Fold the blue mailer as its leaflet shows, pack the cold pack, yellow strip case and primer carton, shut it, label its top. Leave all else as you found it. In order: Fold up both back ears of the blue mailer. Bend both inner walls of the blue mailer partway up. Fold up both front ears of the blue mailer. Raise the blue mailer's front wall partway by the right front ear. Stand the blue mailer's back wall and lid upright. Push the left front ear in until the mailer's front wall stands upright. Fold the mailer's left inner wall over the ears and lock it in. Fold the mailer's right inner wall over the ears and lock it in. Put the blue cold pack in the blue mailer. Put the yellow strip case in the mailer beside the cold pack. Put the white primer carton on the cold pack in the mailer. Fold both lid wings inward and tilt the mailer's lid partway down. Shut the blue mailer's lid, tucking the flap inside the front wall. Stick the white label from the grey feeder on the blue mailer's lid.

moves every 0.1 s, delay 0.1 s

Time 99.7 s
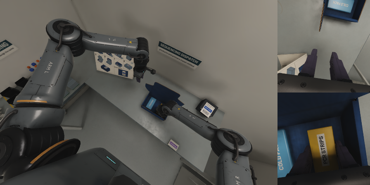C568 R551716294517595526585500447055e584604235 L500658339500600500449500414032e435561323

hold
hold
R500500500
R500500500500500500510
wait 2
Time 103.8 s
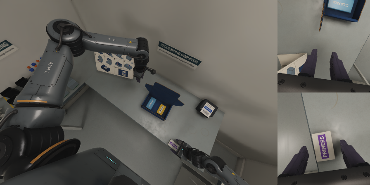C568 R569713222475595519561500579072e618592169 L500658339500600500449500414032e435561323

R501509500
R501504500500500500497
hold
hold
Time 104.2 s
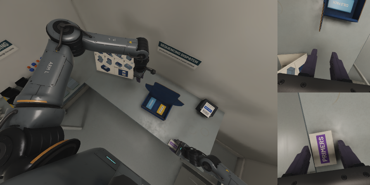C568 R569717222475595519561500579066e617594170 L500658339500600500449500414032e435561323

R500499500500500499497
hold
R500500500500500500497
hold
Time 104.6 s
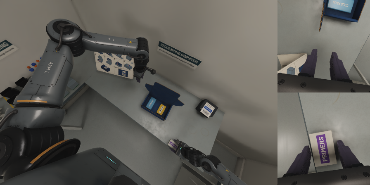C568 R569717222476595519561500579060e617594170 L500658339500600500449500414032e435561323

R500500500500500500497
hold
R500500500500500500497
hold
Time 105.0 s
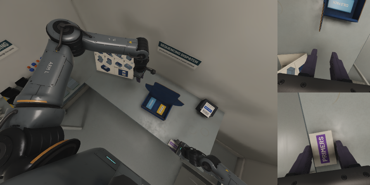C568 R569717222476595519561500579054e617594170 L500658339500600500449500414032e435561323

R500500500500500500497
hold
R500500500500500500497
hold
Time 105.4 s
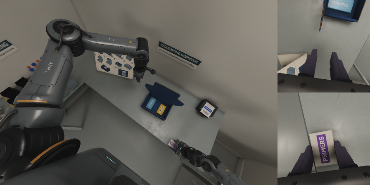C568 R569717222476595519561500579050e617594170 L500658339500600500449500414032e435561323

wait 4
R500500499
hold
hold
hold
R500484500e503489495
R500466500
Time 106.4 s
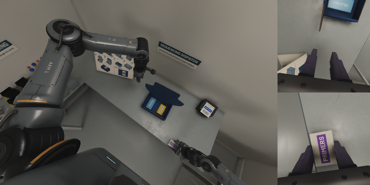C568 R569714222476595519561500579049e618592169 L500658339500600500449500414032e435561323

R500451502500501500500
R497446506500503500500
R489456522500511500500
R481471541500519500500
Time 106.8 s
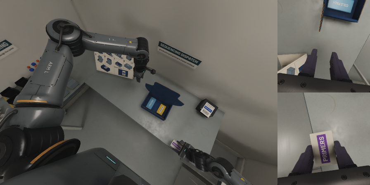C568 R568695224477595520564499577049e619583162 L500658339500600500449500414032e434561323

R476485553500524500500e503507554
R474496557500526501500
R473501558500528500500
R472501557500528500500
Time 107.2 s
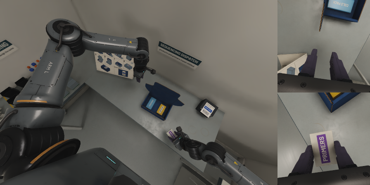C568 R556690250487595528590500543049e618588189 L500658339500600500449500414032e435561323

R473500557500528500500
R474500556500528500500
R474500556500528500500
R473501556500528500500e457512560
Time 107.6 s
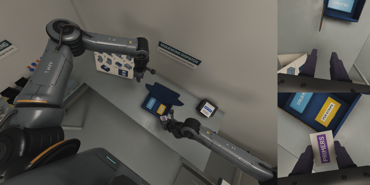C568 R545690272498595530600500508049e604596218 L500658339500600500449500414032e435561323

R473500556501528500500
R474500555501528500500
R475502551500526500500
R477504546500523500500
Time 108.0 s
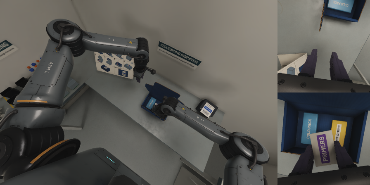C568 R533690296510595529594500466049e582601239 L500659339500600500449500414032e435561323

R485509531500516500500
R493514515500509500500
R499511505
hold
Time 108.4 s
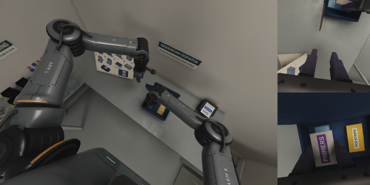C568 R528695308516595525585500447049e569604245 L500659339500600500449500414032e435561323

R500500501
hold
R500503500
R500517500
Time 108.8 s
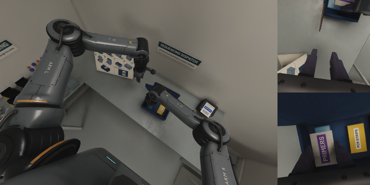C568 R527695308516595526585500447049e569604245 L500659339500600500449500414032e435561323

R500531500500499499500
R499534500
R500530500
R500520500
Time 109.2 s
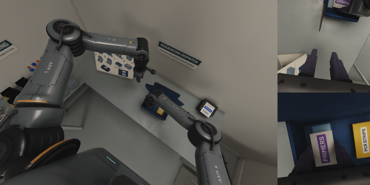C568 R527709308517595526585499448049e565610244 L500659339500600500449500414032e435561323

R500511500
hold
R500501500
hold
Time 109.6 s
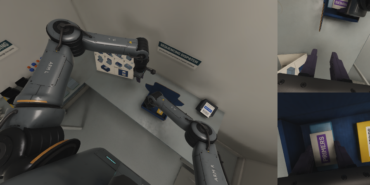C568 R527712308517595526585499448049e563611244 L500659339500600500449500414032e435561323

hold
R500500500500500500510
hold
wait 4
R500489500
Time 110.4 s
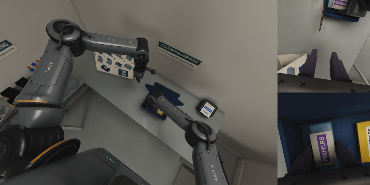C568 R527712309517595526585499448059e563611244 L500659339500600500449500414032e435561323

R500470500
R504453498500498500500
R509445495499495499500
R520446487497488497500e532468498
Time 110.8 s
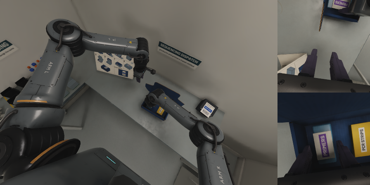C568 R528697308516595527587499450059e572603244 L500659339500600500449500414032e435561323

R532454479496480495500e542457493
R541461473495475494497e544447489
R544465469493474494500e542449482
R544466471493472494500e541458473 L504499499500500500508
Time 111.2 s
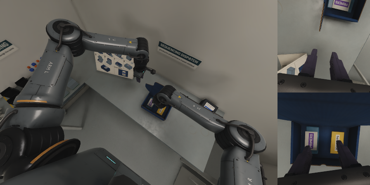C568 R543677298515595526597490479059e590583239 L500658339500600500449500414032e434561323

R543468476492470495500 L510499497
R540473485491469497497 L517499495
R534480498490468499500 L521498495500501500500
R529485507490468500497 L522499495
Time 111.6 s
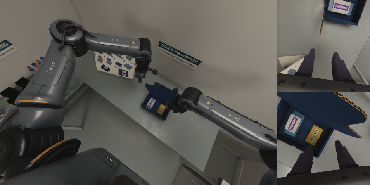C568 R562663290509598519593485532053e603570227 L507658338500600500449500414040e441561323

R527487512490468501500 L523500494
R527490513489468501497 L522503494
R526492513489468501500 L518506495500501500500
R521499511491473502497 L511508497
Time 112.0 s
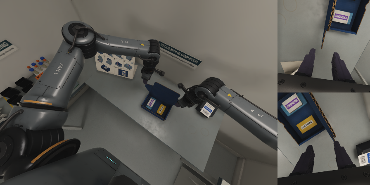C568 R574659296501600505567495574047e601565229 L517659335500600500448500414040e450563321

R515510508494481501500 L505510499
R509514504497489500497 L501509499
R503508501499496500500 L500505499
hold
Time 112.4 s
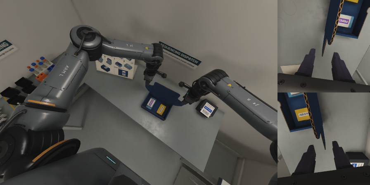C568 R579662298500600499552501585041e598566233 L518662335500600500448499415040e452565321

hold
hold
R500508499 L500508500
R500517498 L500517500
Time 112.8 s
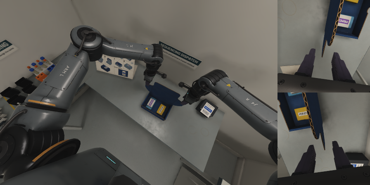C568 R579663298500600500552501585041e598566233 L518663335500600500448500415040e452566321

R500520498 L500520499
R500518498500500500460 L500519499500500500460
R500515499 L500515500
R500511499 L499511499
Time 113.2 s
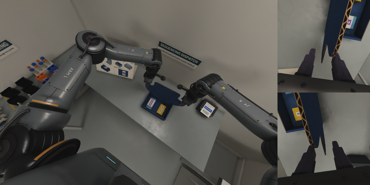C568 R579671297500600499552501585041e598571234 L518671335500600500448500415040e453570321

R500505499 L500505500
hold
R500500500
hold
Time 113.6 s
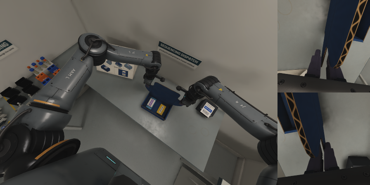C568 R579673297500600499552501585002e598572234 L518673334500600500448500415004e454571321

hold
hold
R498500498500508500505 L499500497500493500500
R496500496500517500500 L497500495500483500505
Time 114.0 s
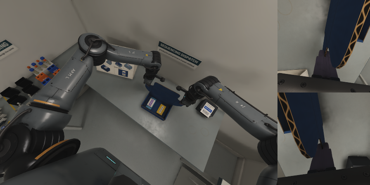C568 R578673296500600500559500581002e598572233 L518673334500600500455500411002e453571321

R494500494500526500500 L497500491500474500500
R492500493500533500500 L497500489500467500500
R490500493500537500500e503507497 L499500488500463500500
R488501494500538500500e501506499 L500500487500462500500
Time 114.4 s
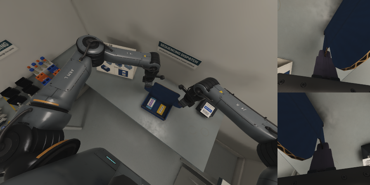C568 R575673293500600500591500542002e600575231 L517673329500600500504500400002e450575321

R487501495501538499500 L501500486501462499500
R486502495503537499500 L502501485502463498500
R485503494506535498500 L502503483504465495500
R484504493509534498500 L501504482506466493500
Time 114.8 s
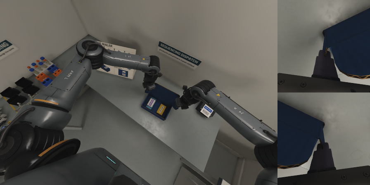C568 R568674291504600507599496488002e601579229 L517674322504600507556503417002e447579322

R483506493512532498500 L501505482507468491500e489508501
R484507492514530497500 L500507482508470489500e490510500
R485509491516526496500 L499509482510475487500
R486512490518521496500 L497512482512480485500
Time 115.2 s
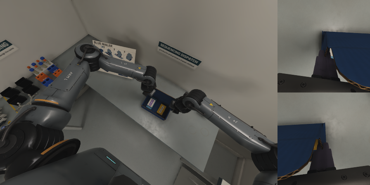C568 R562677288514596522587499451002e603585225 L517677316514596523583501444002e442585322

R488515489520514494500 L495515483515486484500
R489516488521508491500 L494516485517491485500
R491517488519504490500 L494517487517496487500
R493516490518501490500 L494517489516499488500
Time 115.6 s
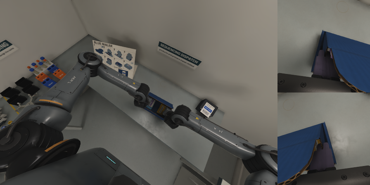C568 R558683283530583548579506440002e602595222 L515683309529583548590494457002e440594320

R494515492516500491500 L495516491515500490500
R496513494513500492500 L496514493513500492500
R498510496510500494500 L497511496510500494500
R500506499507500496500 L499507499507501496500
